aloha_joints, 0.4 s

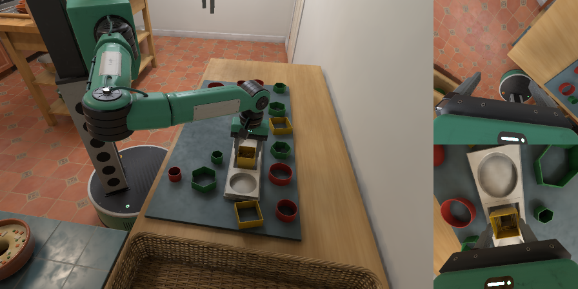R joints 94 102 -101 107 -93 83 -53, 372 -632 874, -1 0 -100, -85 53 1, 57. L joints 110 49 -96 95 104 -98 46, 602 292 1080, 0 0 -100, 0 -100 0, 110. Torso joints 580. Base. Camera 42 -1161 1448, 29 69 -66, 92 -39 0
[1.920, 0.863, -1.674, 1.653, 1.810, -1.713, 0.796, 1.00, 1.634, 1.783, -1.770, 1.872, -1.624, 1.455, -0.918, 0.52, 0.580, 0.000, 0.000, 0.000]

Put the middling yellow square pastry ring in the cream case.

[1.920, 0.863, -1.674, 1.653, 1.811, -1.714, 0.796, 1.00, 1.669, 1.783, -1.825, 1.871, -1.637, 1.438, -0.915, 0.46, 0.580, 0.000, 0.000, 0.000]
